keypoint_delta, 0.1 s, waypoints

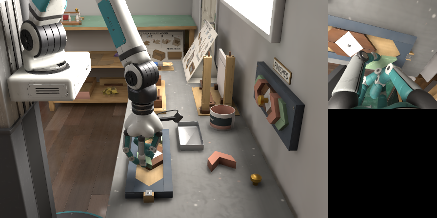R -57 545 878, 0 100 1, -65 1 -76, 27, tips 0 -22 147, -21 7 87, 12 17 147, -13 18 147, 14 5 113. Base. Camera 622, 0 41 91, 100 0 0

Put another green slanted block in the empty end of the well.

R498518481492500486508500510t500506498i501499505m500495498r501496498l502501495 B500500500
